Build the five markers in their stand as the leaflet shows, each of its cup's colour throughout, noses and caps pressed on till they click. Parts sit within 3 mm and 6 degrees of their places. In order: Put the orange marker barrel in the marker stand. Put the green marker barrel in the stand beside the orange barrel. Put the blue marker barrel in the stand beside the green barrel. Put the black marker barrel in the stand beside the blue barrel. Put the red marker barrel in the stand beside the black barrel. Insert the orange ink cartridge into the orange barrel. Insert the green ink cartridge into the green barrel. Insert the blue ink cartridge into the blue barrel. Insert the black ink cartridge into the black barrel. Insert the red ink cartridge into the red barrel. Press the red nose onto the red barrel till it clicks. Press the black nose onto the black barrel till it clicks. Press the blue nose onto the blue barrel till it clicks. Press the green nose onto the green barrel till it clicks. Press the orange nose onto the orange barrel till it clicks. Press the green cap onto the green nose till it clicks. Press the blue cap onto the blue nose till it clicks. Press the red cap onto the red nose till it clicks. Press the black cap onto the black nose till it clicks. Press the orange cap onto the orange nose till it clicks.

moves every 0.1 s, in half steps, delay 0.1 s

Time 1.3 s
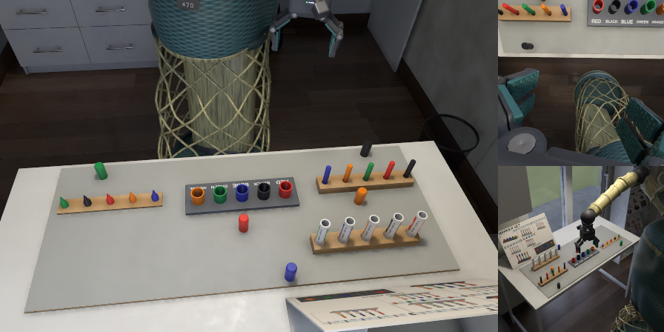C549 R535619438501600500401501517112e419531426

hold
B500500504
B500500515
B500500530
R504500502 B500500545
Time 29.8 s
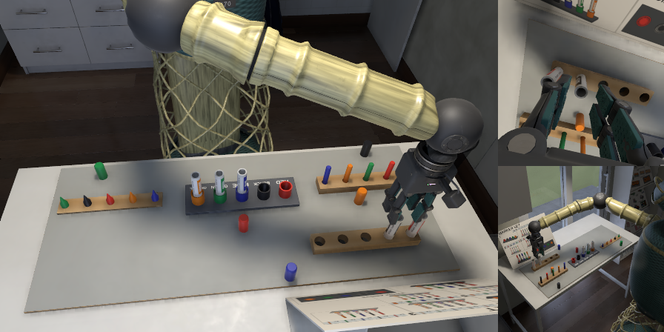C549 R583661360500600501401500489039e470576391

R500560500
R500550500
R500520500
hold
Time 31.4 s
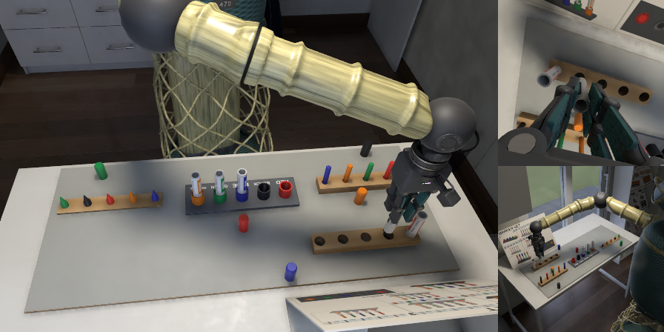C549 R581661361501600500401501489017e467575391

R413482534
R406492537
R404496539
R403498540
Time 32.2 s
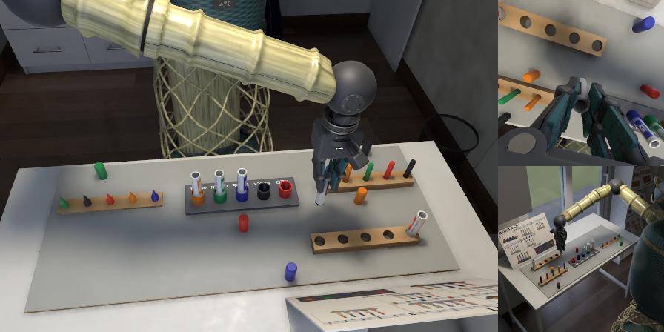C549 R542656377501600499401501489017e427562386

R407500539
R412498535
R425498530
R445500523
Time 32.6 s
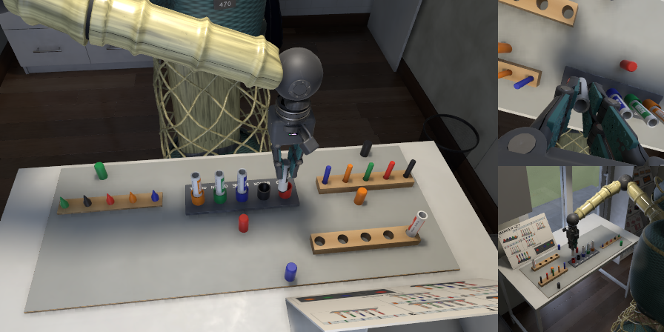C549 R522656385501600500401501489017e407559388

R472500513
R492500503
hold
hold
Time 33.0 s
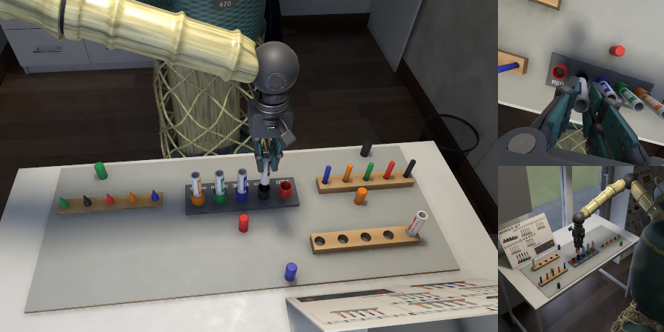C549 R515656388501600500401501489017e400558390

R500512500
R501524502
R501530502
R500528500
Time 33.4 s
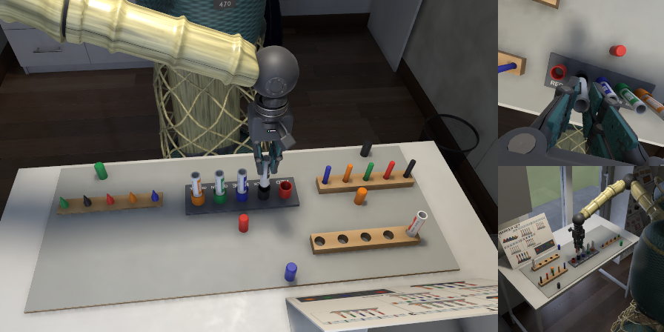C549 R515658388501600500401501489017e401560389

R498530501
R498534501
R500528500
R503516500
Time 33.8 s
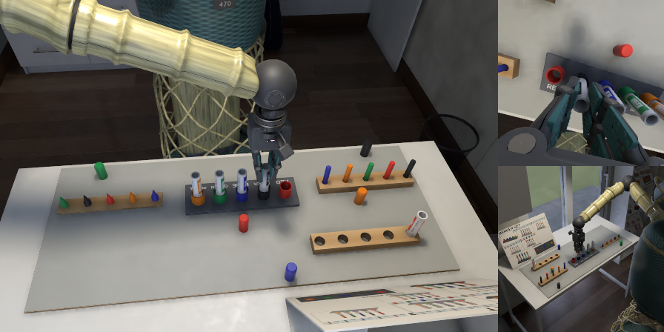C549 R514665388501600500401501489017e402563388

hold
hold
hold
R500502500500500500522
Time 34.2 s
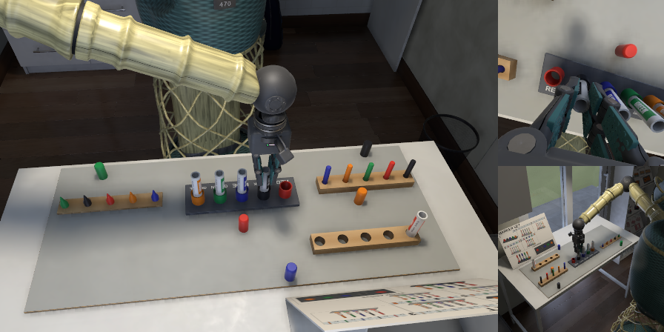C549 R515667388501600500401501489017e403564388

hold
hold
hold
R500494500
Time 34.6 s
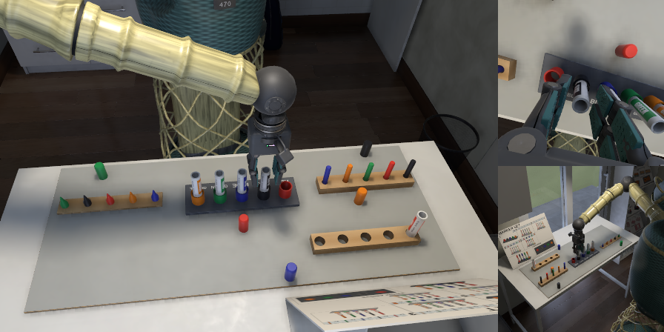C549 R515668388501600500401501489039e403564388

R500474500
R503452500
R513432498
R524426492
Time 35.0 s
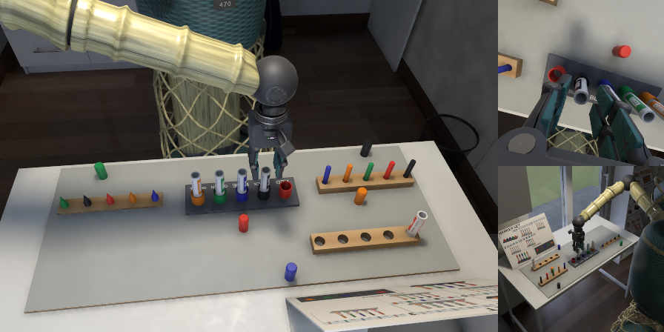C549 R515660388501600500401501489039e402561389

R540440487
R557462483
R578486475
R595504470
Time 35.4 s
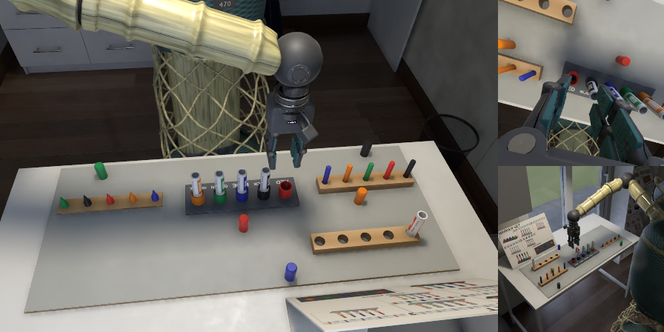C549 R525649384501600500401501489039e408555390

R602514467
R601518468
R601520468
R601520468
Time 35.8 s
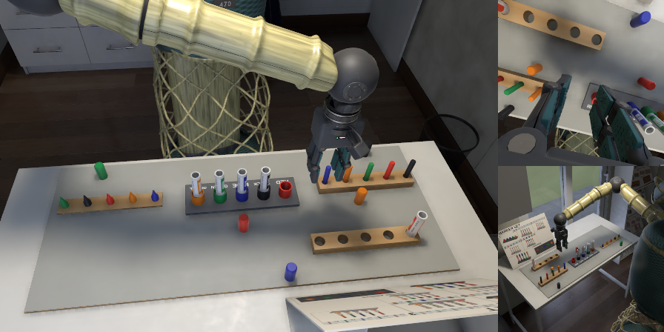C549 R547652377500600501401500489039e429559387

R602520467
R602520467
R602520467
R601520468
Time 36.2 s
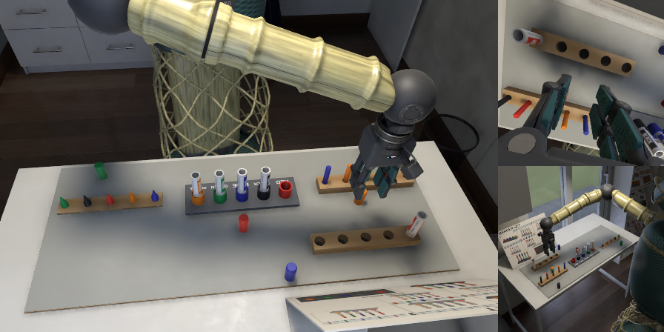C549 R569656370500600501401500489039e452566388

R601520468
R593518468
R577514476
R559512482
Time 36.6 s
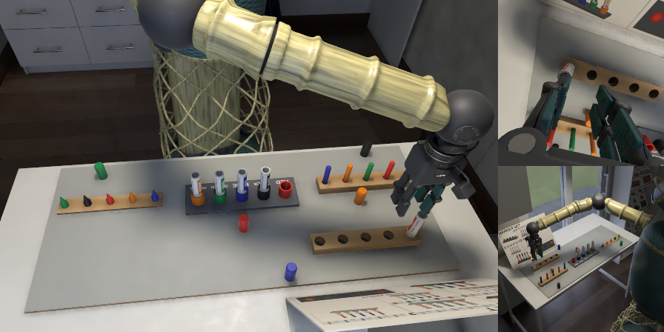C549 R590660363500600501401500489039e474576393

R532506489
hold
hold
hold
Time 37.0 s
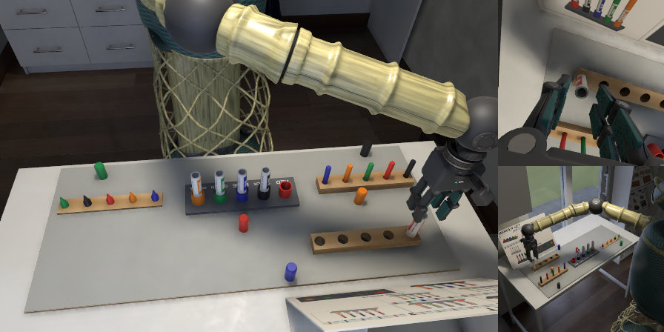C549 R596661362500600501401500489039e483580397

R500532500
R500558500
R500548500
R499518498
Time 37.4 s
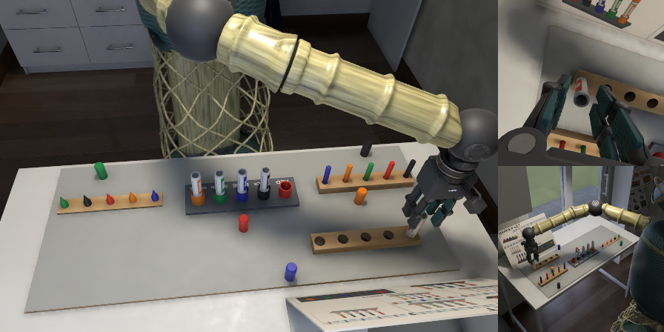C549 R596669362500600501401501489039e483583396

R498502501
hold
R500500500500500500471
hold
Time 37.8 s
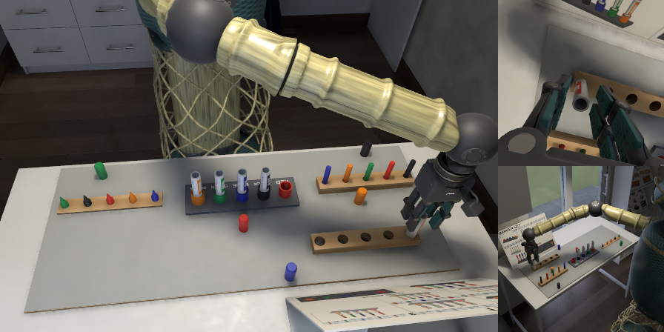C549 R596670362501600500401501489039e483584396

hold
hold
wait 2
R500496500
R500476500
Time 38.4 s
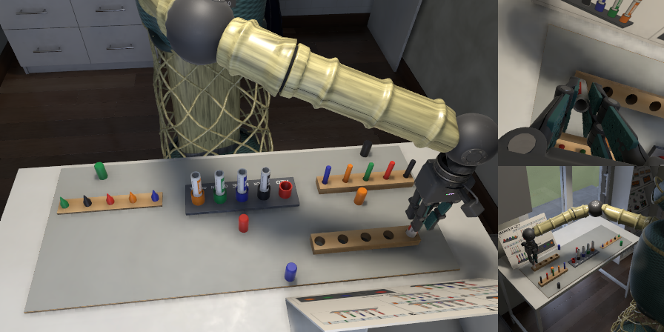C549 R596670361501600500401501489017e483584396

R498456501
R491450504
R480456510
R457464519
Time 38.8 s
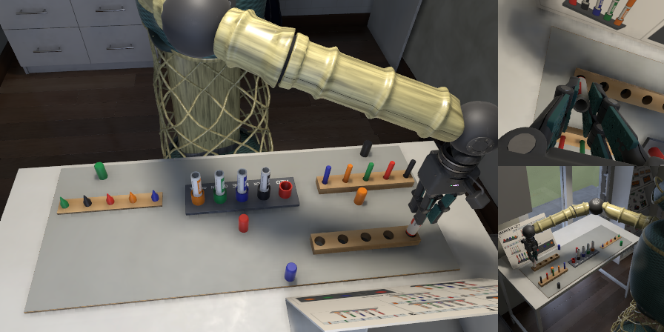C549 R595663362501600500401501489017e481580396

R431474528
R413482534
R406492537e406462477
R404498539
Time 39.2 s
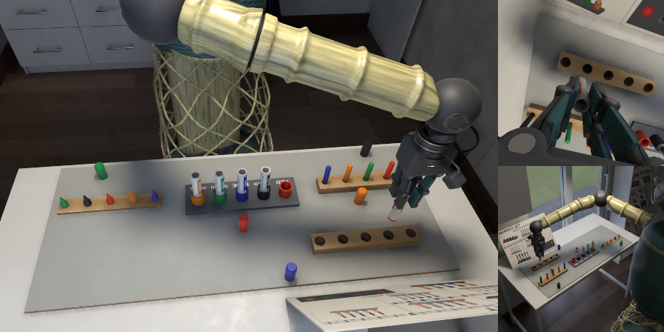C549 R581657367501600499401501489017e466571391

R403498540
R401498541
R403498540
R403500540
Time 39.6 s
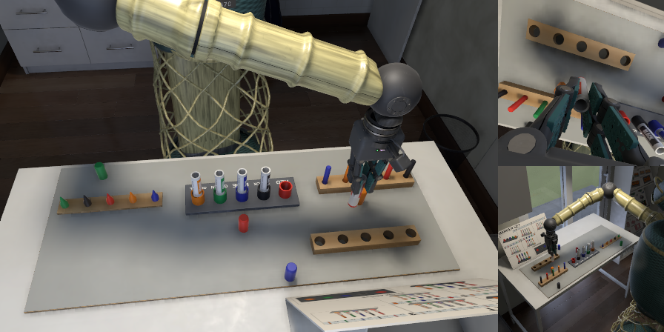C549 R561656376501600499401501489017e445564387

R404500541
R407498539
R410500537
R425500530
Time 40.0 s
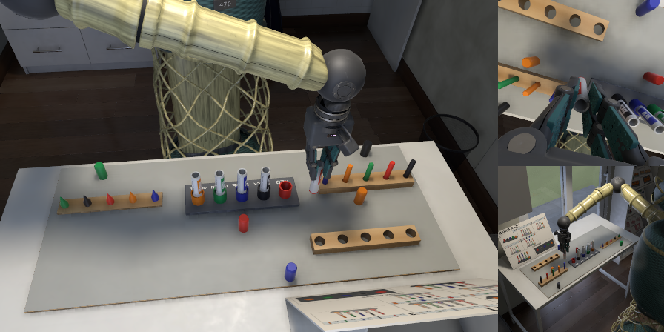C549 R540656384501600500401501489017e425560387

R445500523
R472500513
R492500503
hold
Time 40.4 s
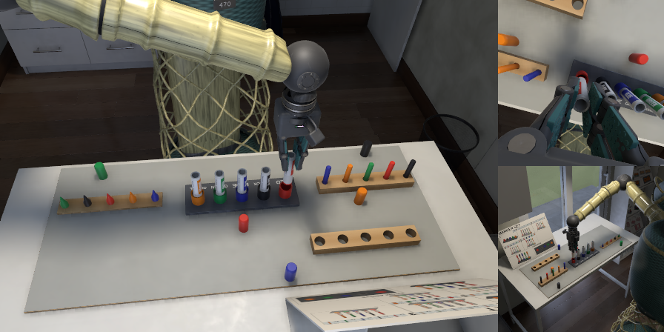C549 R527656389501600500401501489017e413558388

hold
R500512500
R500522500
R501528502
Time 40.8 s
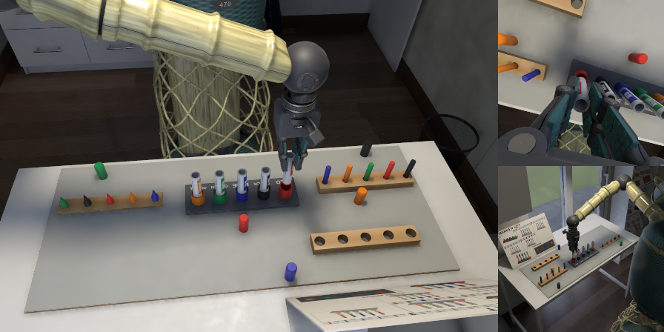C549 R527657389501600500401501489017e414558388

R501528502
R500530500
R500532500
R500526500
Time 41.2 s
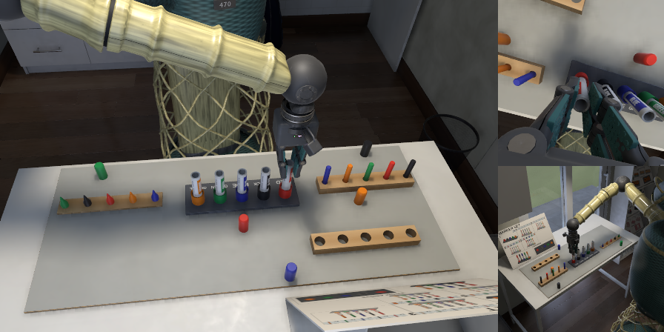C549 R527663389501600500401501489017e415561387

R501516502
R501506502
R500502500
hold
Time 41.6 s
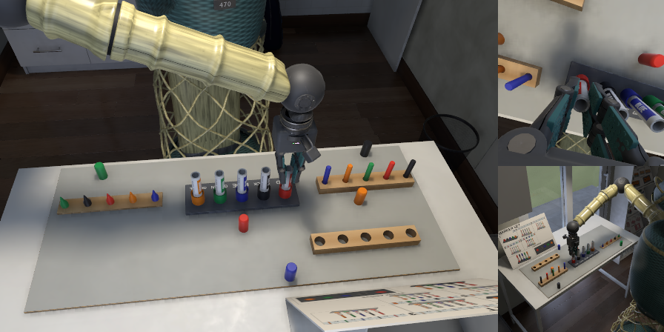C549 R528667389501600500401501489017e416563386

hold
R500502500498500501516
hold
R501500502500500500500
hold
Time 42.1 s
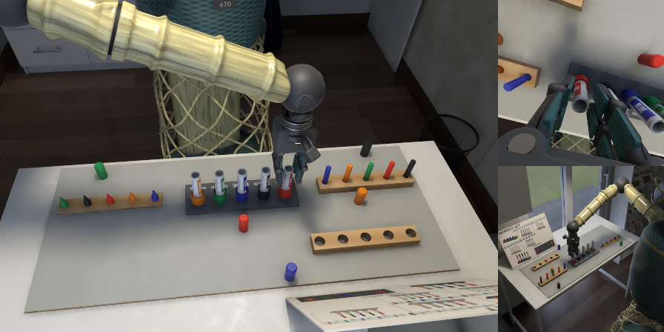C549 R527667389500600500401500489033e416563386

R500488500
R500468500
R507452502
R515442504
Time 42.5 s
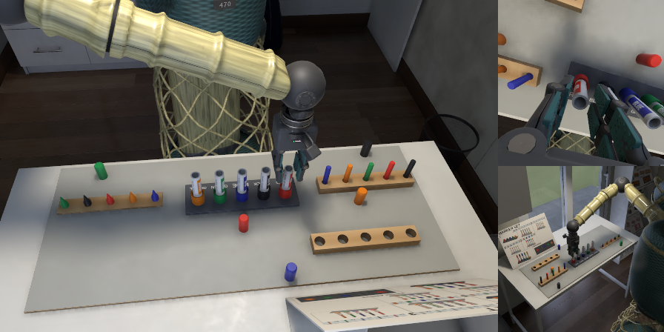C549 R527664389501600500401501489033e415562387

R525448504
R531466505
R545484507
R563500508
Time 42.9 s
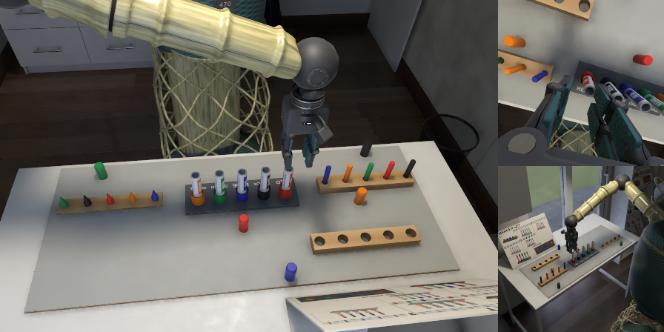C549 R532654390501600500401501489033e418557388

R577516510
R586530511
R584536513
R581536512
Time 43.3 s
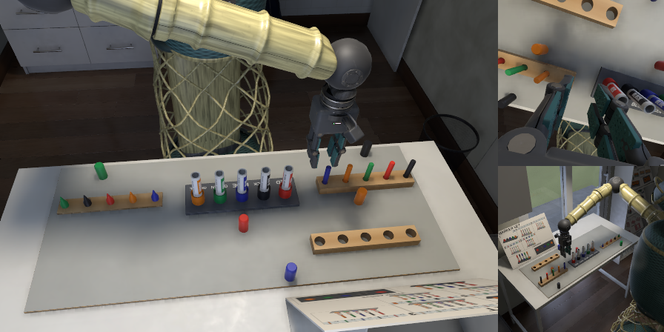C549 R548657392500600500401500489033e434559388

R573532511
R559526509
R536516505
hold
